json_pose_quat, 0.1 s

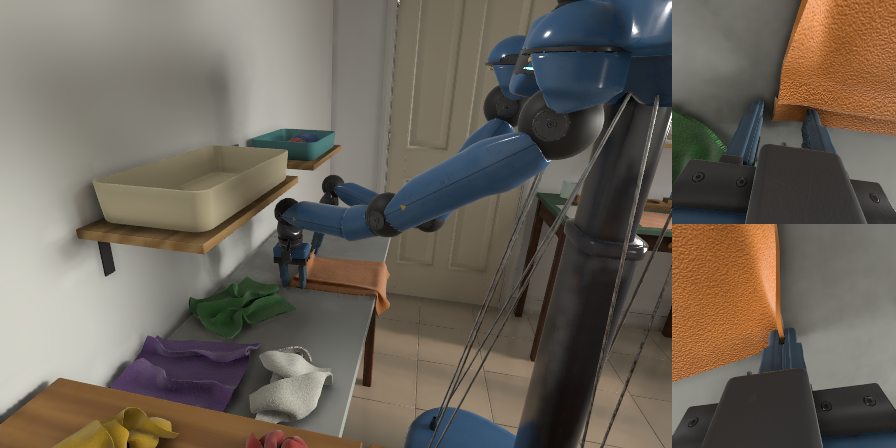R 601 -263 37, 22 19 -96, 97 0 23, 4. L 610 -69 15, -4 -6 -100, -100 -1 4, 44. Base. Camera 280 887 577, 20 -92 -35, -97 -22 2
{"right": {"position": [0.601, -0.263, 0.037], "rotation": [0.013, 0.692, 0.707, 0.147], "gripper": 0.004}, "left": {"position": [0.610, -0.069, 0.015], "rotation": [0.034, 0.709, -0.704, 0.005], "gripper": 0.044}, "base": [0.000, 0.000, 0.000]}

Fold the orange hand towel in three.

{"right": {"gripper": 0.006}, "left": {"position": [0.609, -0.069, 0.013], "rotation": [0.036, 0.709, -0.704, 0.003]}}
